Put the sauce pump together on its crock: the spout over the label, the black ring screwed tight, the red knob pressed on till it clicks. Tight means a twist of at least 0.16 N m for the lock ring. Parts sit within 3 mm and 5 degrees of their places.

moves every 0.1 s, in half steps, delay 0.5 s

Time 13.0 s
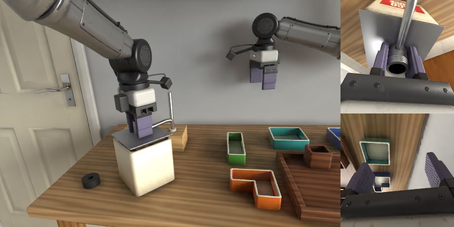C519 R576549438500600500498500600094e651520410 L481559382500600500557500418032e460469316

hold
L500498500
hold
hold
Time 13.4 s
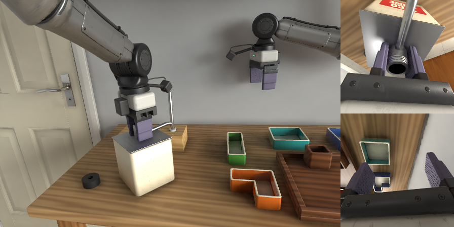C519 R576549438500600500498500600094e651520410 L481561382500600500557500417032e460470317

R500500500
L500500500500500500514
L500500500500500500512
hold
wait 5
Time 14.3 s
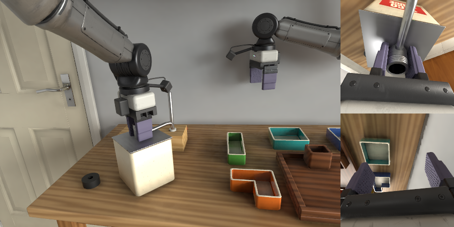C519 R576549438500600500498500600094e651520410 L481561382500600500557500418037e460470317

L500486500
L502472500
L502456504500496500500
L503446512500490500500
L512442533500484500500
L523446555500480500500
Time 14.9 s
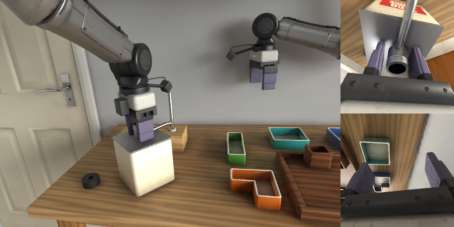C519 R576549438500600500498500600094e651520410 L481560382500600500557500417044e460470316

L532454576500478500500
L533466584500476500500
L535474588500474500500
L537480590500474500500
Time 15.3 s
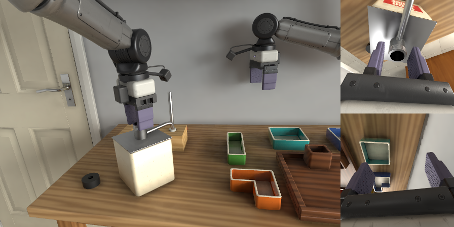C519 R576549438500600500498500600094e651520410 L482550384500600500561500421044e459466316

L539484590500476500500e519522587
L537488590500476500500e523518587
L533494584500480500500
L530502572500486500500
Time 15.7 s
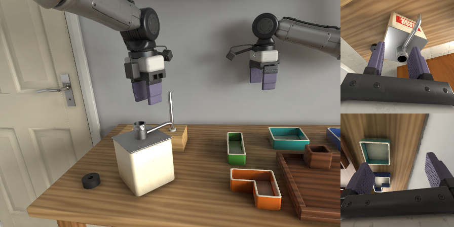C519 R576549438500600500498500600094e651520410 L488541400500600500574500432044e460471330

L521512547
L509516523502498500500
L502512506
hold
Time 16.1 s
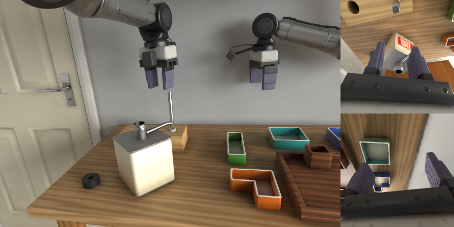C519 R576549438500600500498500600094e651520410 L496538420500600500585500447044e465475349

hold
hold
L502516500
L502536500
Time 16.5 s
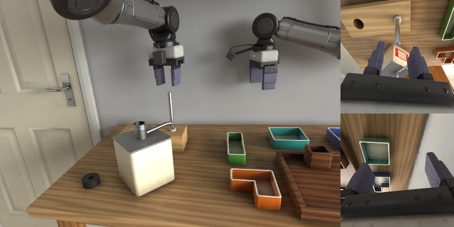C519 R576549438500600500498500600094e651520410 L500540428500600500587500451044e468478355

L504550500
L500554498500500500478
L500544500
L500530500
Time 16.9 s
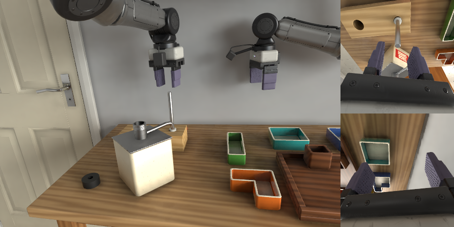C519 R576549438500600500498500600094e651520410 L500541429500600500587500451044e468478355

L500512500
hold
hold
L500500500500500500474
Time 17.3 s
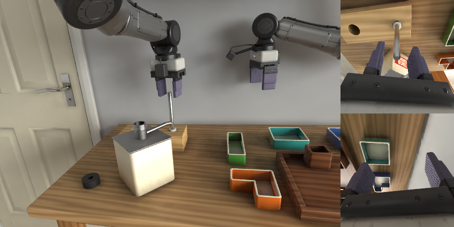C519 R576549438500600500498500600094e651520410 L500551428500600500587500451044e472483355

hold
hold
hold
hold
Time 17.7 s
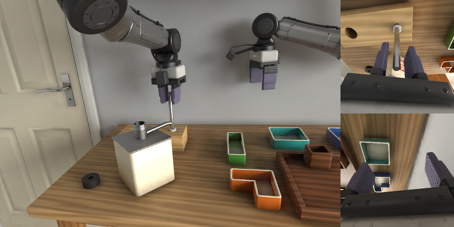C519 R576549438500600500498500600094e651520410 L500554428500600500587500451022e472483355

hold
L500484500
L500466500
L498450502
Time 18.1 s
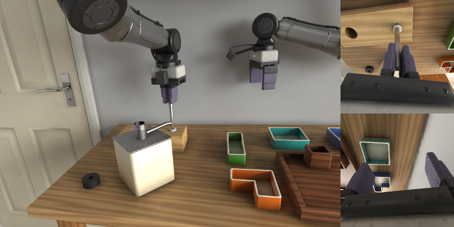C519 R576549438500600500498500600094e651520410 L500554428500600500587500451011e472483355

L500438500500498500500
L497426490498490500500e474468491
L489422477498480500500e469466478
L480424459500474500500e466466458
L475430439500470500500
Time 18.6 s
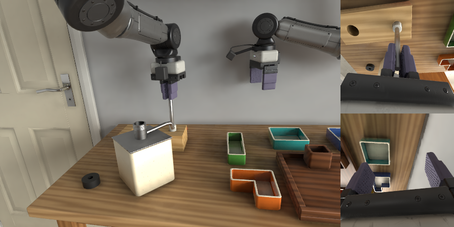C519 R576549438500600500498500600094e651520410 L500548428500600501587501451011e470481355

L470436426500468498500
L466444420498468498500
L465450416498468500500
L465456416500470500500
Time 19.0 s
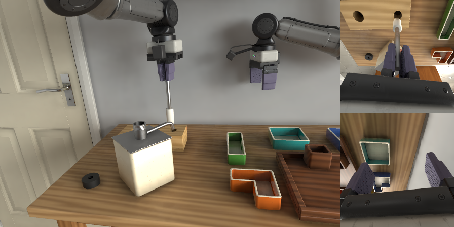C519 R576549439500600500498500600094e651520410 L498531424499600500593501462011e464474350

L465460414500470500500
L465466412498470500500
L466480420500474500500
L470496430500482500500
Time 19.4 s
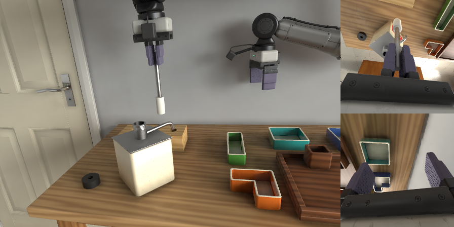C519 R576549438500600500498500600094e651520410 L491519407500600500599500485011e458467332

L480510455
L493518480
L498514494
hold
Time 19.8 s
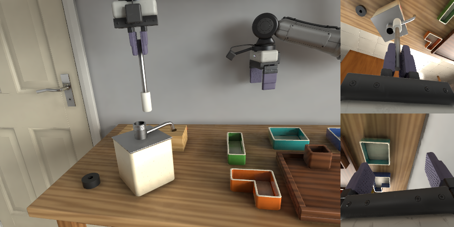C519 R576549438500600500498500600094e651520410 L484512388500600500600500507011e456457312

hold
hold
hold
L500502502
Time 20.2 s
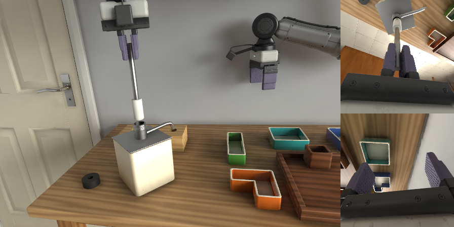C519 R576549438500600500498500600094e651520410 L482514382500600500599500510011e456454306

L500506502
L500508500
L500508498
L500508500
L500508500
L500508500
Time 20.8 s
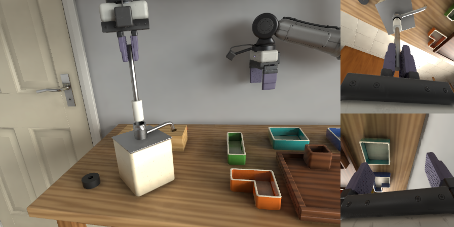C519 R576549438500600500498500600094e651520410 L481515382500600500599500510011e456455306

L500510500
L500510500
L500508500
hold
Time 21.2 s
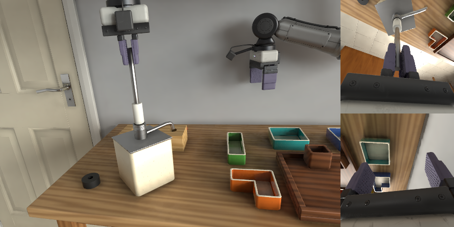C519 R576549438500600500498500600094e651520410 L481517382500600500600500510011e457456306

hold
hold
L500518500
L500540500
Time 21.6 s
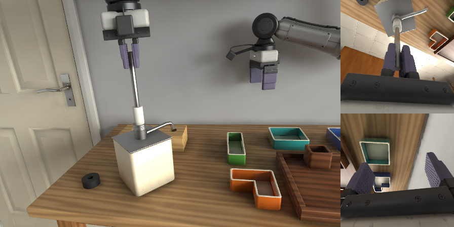C519 R576549438500600500498500600094e651520410 L481519382500600500600500510011e457456306

L500560500
L500570500
L500578500
L500578500e509530515
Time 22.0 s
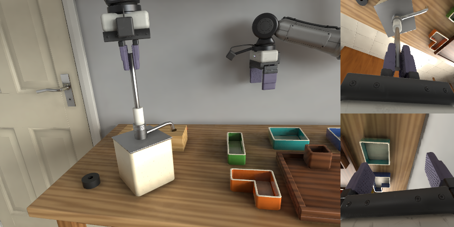C519 R576549438500600500498500600094e651520410 L481520382500600500599500510011e457457306

L500572500e507526514
L500564500
L500546498
L500528500
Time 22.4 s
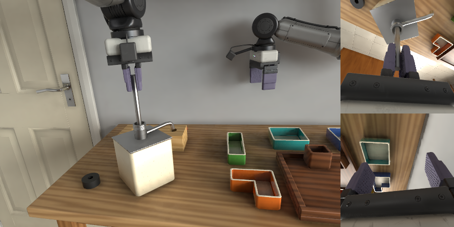C519 R576549438500600500498500600094e651520410 L481535382500600500599500510011e459464308

L500512500
hold
hold
L500502500500498500515
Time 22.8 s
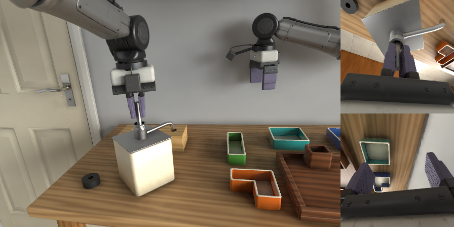C519 R576549438500600500498500600094e651521410 L481549382500600500600500510011e461469310

L500502500500498500513
hold
hold
hold
hold
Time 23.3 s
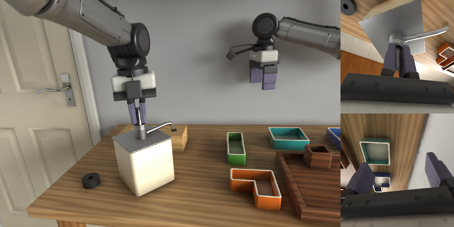C519 R576549438500600500498500600094e651520410 L481550382500600500599500510011e461470311

hold
hold
L500484500500500500540
L498464500500500500540
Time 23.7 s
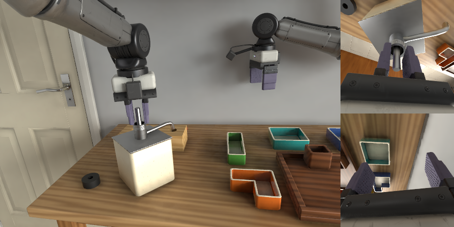C519 R576549438500600500498500600094e651520410 L481551382500600500599500511024e461470311

L494440500500500500540
L490426499500500498540
L478436501500500500535
L466456500
L448480499
L430500498
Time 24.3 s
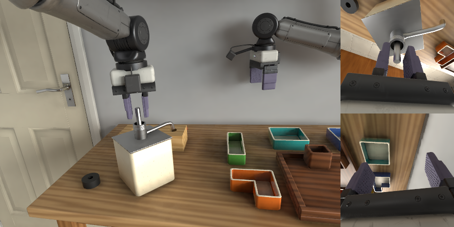C519 R576549438500600500498500600094e651520410 L481543382500600500599500511036e460467309

L418520501500492500500
L414538501500482500500
L420558500500476500500
L430572498500476500500
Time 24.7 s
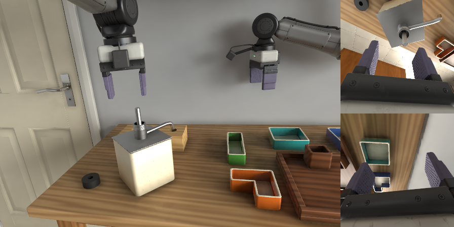C519 R576549438500600500498500600094e651520410 L474533382500600500599500511072e458460306

L446584499500474500500
L460594500500474500500e512542535
L474598501500474502500
L482600501500474502500
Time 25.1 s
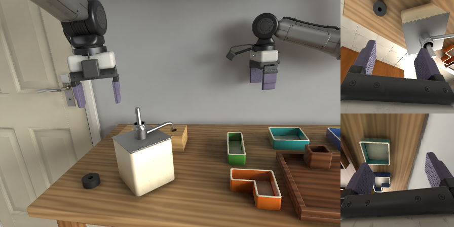C519 R576549438500600500498500600094e651520410 L458539382500600500598500519071e458460306

L490596499500478502500
L494584500500482502500
L498560500500488500500
L502536500
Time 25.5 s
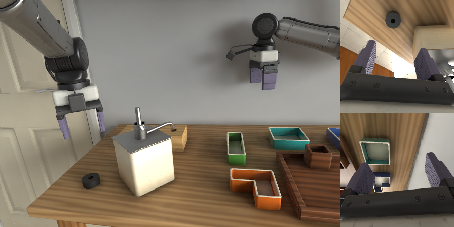C519 R576549438500600500498500600094e651520410 L446560382500600500592500540071e461470314

L500516500
L500504500
hold
hold
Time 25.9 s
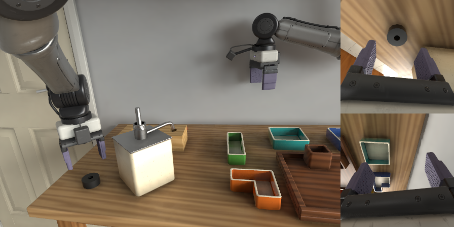C519 R576549438500600500498500600094e651520410 L444578382500600499585500552071e466481322

L500516498
L500532498
L502542500
L502544500502500500484
L500538500
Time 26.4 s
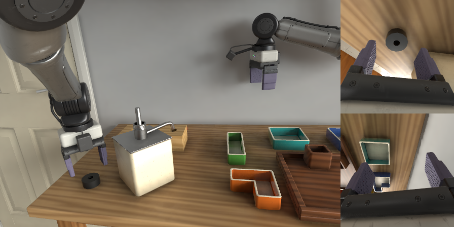C519 R576549438500600500498500600094e651520410 L444580382500600500585500552071e467482322

L500526498500500502500
L500510502
hold
hold
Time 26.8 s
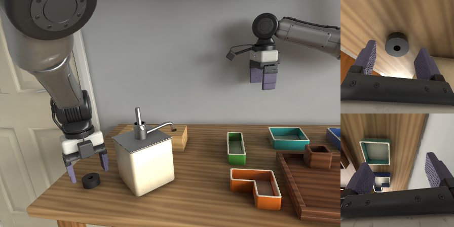C519 R576549438500600500498500600094e651520410 L444587381501600500585500552071e470487327

L500500500500500500478
hold
hold
hold
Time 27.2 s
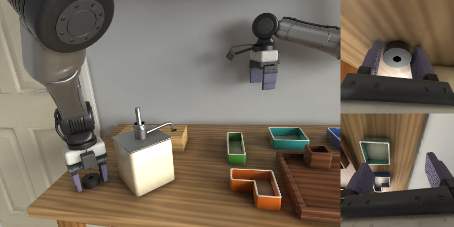C519 R576549438500600500498500600094e651520410 L444591381500600500585500552055e472489328

hold
hold
L500480500
L500458500
